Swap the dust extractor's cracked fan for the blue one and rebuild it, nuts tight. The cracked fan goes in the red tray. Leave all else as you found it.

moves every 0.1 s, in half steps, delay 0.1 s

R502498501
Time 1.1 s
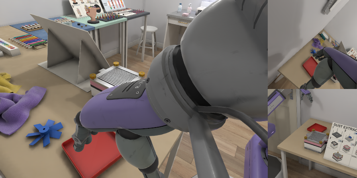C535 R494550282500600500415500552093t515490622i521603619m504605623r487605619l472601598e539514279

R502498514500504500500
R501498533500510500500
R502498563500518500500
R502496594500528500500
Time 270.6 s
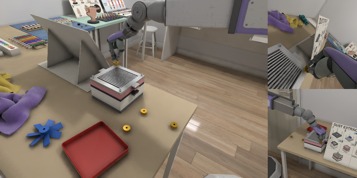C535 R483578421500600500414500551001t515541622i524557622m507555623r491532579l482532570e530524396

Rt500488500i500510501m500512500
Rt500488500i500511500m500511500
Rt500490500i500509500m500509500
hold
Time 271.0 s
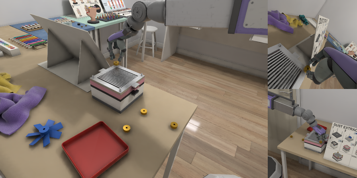C535 R483578421500600500414500551025t515528622i524567623m507568623r491532579l482532570e529524396

Ri500503500
hold
hold
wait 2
R502504499
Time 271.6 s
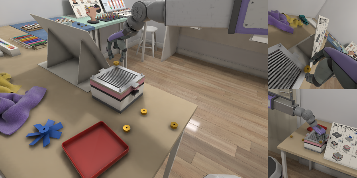C535 R483578421500600500414500551037t515522622i524573623m507574623r491532579l482532570e529524396

R502512499
R503518501
R503522501
R502516499
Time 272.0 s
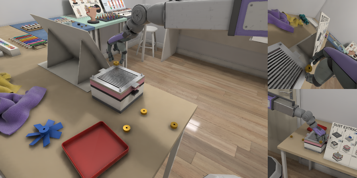C535 R483581421500600500414500551037t515522622i524573623m507574623r491532579l482532570e529526396

R502508499
hold
hold
hold
R503496501500504500500t500502500i500498500m500499500
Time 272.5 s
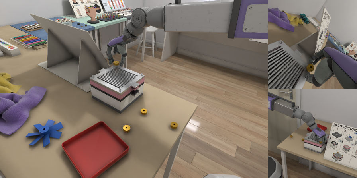C535 R483583421500600500414500551037t515522622i524573623m507574623r491532579l482532570e529528396

R503496501500514500500t501507499i500495500m500496499r500499498l500500499
R502496499500546500500t500502500i500498500m500498500r500499499l500500501
R502498499500578500500t500504499i500497499m500497499
R500498500500596500500t500499500i500501500m500499500
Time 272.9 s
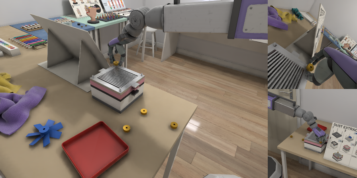C535 R484583421500600499428501569030t515526622i524570623m507571623r491531578l482532570e528528392

R500498500502602499500
R500498500502600499500
R501498502502592499500
R501498502503560498500r500500499
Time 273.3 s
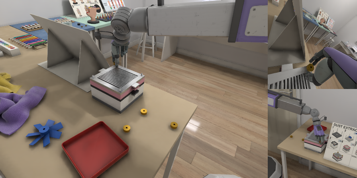C535 R483583421499600499491501600031t515525621i524571623m507570623r491531579l482532570e514528383

hold
hold
hold
Rt500501500i500497500m500499500
Rt500504500i500494500m500496500
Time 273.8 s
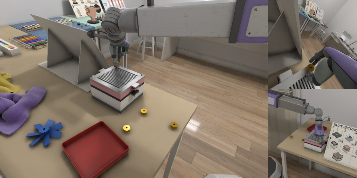C535 R483583421500600500509500600031t515525621i524571623m507570623r491531578l482532570e507529382

Ri500494500m500496500
Ri500493499m500496500
Rt500498500i500493499m500496500
Rm500496500
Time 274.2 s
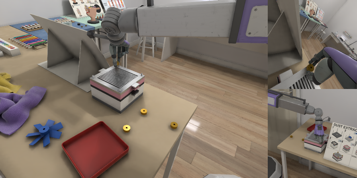C535 R483583421500600500509500600023t515528622i524564623m507566623r491531578l482532570e507529382

Ri500501500m500496500
Rm500495500
Rm500498500
Rt500508499i499494499m499497499r500500498l501500499
Rt501516496i498489498m499493497r500499496l501499497
Rt502521493i498487497m499490495l502499496
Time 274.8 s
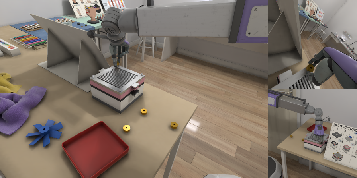C535 R483583421500600500509500600021t515527621i524563623m507562623r491531578l482532570e507529382

R502498499498494501500t502513496i499492498m500493497r500499496l502499496
R502498499498460501500t502513496i499491498r500499496l502500496
R502498499500424500500t502515495i498490498m500493497r500499496l501499496
R503498498500404500500t502518493i498489497m500492496r500499496l501499496
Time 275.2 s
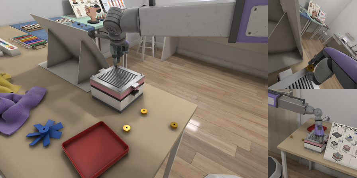C535 R483583421500600500497500600018t515529621i524561623m506561622r491530574l483531565e510528382

R503498498498400501500t502519493m499491496r500499496l501499496
R503498498499400503500r500499496
R503496501499408503500t503517494i498487497r500499496l500500498
R503492501499440503500r500499496
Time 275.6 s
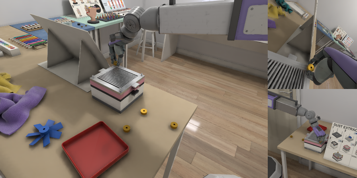C535 R483583421501600500433501574017t515530621i524562623m506561622r492529570l484530560e525528390

R503488501
R504482500r500500496l500501499
R503478501t502515495i497490497m501494497
R503478501500500500500t501513496i498491498m501495498l500501499
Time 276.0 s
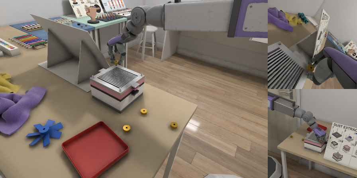C535 R483581421500600500416500554017t515529621i525561623m505561622r492528567l483530558e529527395

R503482501t501513496i498493498r500500497
Rm500496498
Rr500501498
hold
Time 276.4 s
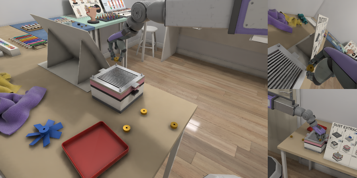C535 R483578421500600500416500554018t515528621i524561623m506561622r492528565l483531557e529524395

hold
R505492490500504500500t503514495i499492498m499495498
R513486476500508500500
R524484448500518500500
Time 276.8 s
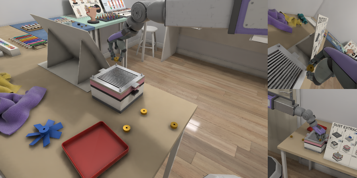C535 R484578420500600500416500555018t514528621i524561623m506561622r492529564l483531556e529524394

R536486421500528500500
R546490399500536500500t502515495i498490497m500494498
R552496389500540500500t502517494i498488497m500493497
R551498384500542500500t502518494m500492497
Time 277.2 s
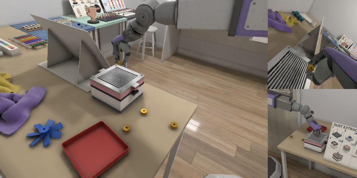C535 R490575405500600500428500569018t515529621i524562623m506561622r492529564l483531557e535521376

R553500383500542500500i497488497
R551506384499542498500
R550514387499542498500
R549530393499540498500
